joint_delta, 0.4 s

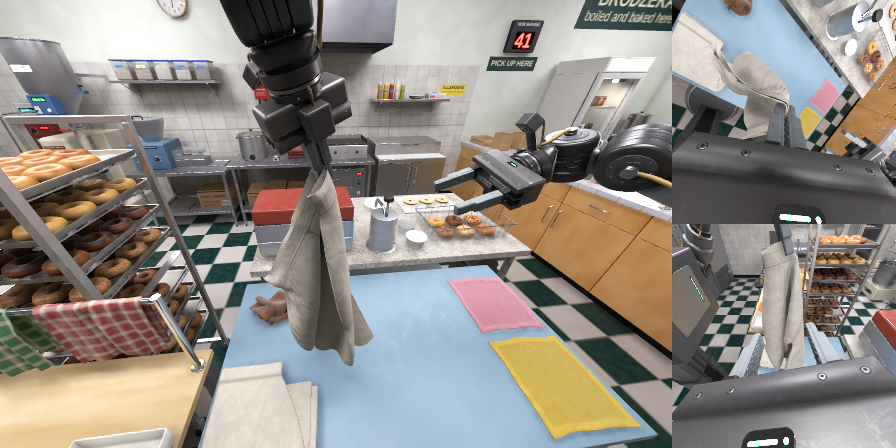R joints 131 75 -112 107 -25 59 -104, 459 -295 1494, 6 95 -31, 98 1 21, 59. L joints 145 -1 -98 79 -70 40 23, 482 -68 1546, 29 -27 -92, 30 -89 35, 3. Torso joints 944. Base. Head -12 32. Camera 137 -19 1662, 84 -17 -52, -20 -98 0

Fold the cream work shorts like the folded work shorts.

R510487521500502489528500 L489503520496487492636497 B500500500 E500500
